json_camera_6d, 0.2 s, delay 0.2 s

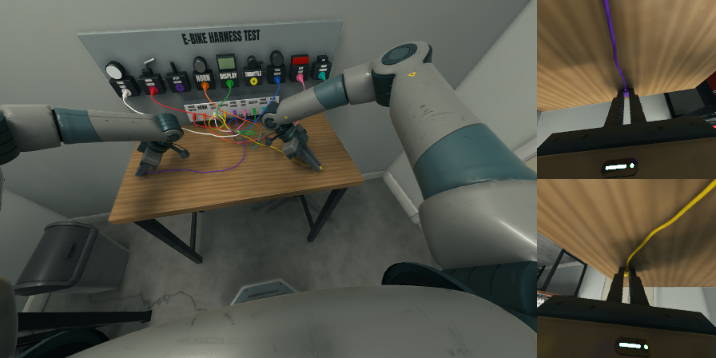R 190 -52 707, 67 60 44, 31 -76 56, 13. L -492 -30 690, -70 50 51, 13 80 -59, 12. Base. Camera 556, 0 -59 -81
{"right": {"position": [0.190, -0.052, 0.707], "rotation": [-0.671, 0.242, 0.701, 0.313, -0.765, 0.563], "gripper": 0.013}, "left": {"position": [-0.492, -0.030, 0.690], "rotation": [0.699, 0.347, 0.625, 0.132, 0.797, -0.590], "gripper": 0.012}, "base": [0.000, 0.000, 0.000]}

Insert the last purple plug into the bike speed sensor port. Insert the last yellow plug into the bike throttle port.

{"right": {"position": [0.185, -0.086, 0.665], "rotation": [-0.703, 0.366, 0.610, 0.096, -0.801, 0.591], "gripper": 0.000}, "left": {"position": [-0.490, -0.059, 0.653], "rotation": [0.707, 0.432, 0.560, -0.025, 0.806, -0.591], "gripper": 0.000}, "base": [0.000, 0.000, 0.000]}
